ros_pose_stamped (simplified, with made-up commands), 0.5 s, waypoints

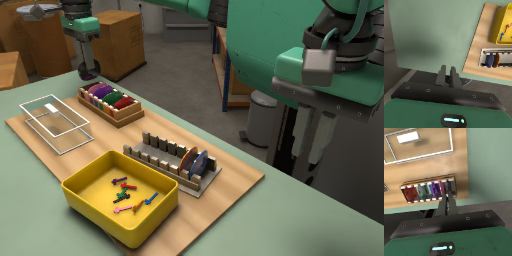R 533 -273 982, 0 4 -100, 20 -98 -4, 4. L 435 335 1036, -1 1 -100, 20 -98 -1, 12. Camera 732 488 1267, -48 -68 -56, -82 58 0
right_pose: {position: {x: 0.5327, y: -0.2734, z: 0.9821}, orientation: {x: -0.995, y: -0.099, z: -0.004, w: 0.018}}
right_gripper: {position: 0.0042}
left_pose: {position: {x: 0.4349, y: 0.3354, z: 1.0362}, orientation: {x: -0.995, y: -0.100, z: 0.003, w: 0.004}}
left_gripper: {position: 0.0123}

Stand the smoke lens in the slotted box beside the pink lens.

right_pose: {position: {x: 0.5322, y: -0.2739, z: 0.9322}, orientation: {x: -0.995, y: -0.099, z: -0.004, w: 0.019}}
right_gripper: {position: 0.0002}
left_pose: {position: {x: 0.4353, y: 0.3349, z: 1.0364}, orientation: {x: -0.995, y: -0.100, z: 0.004, w: 0.000}}
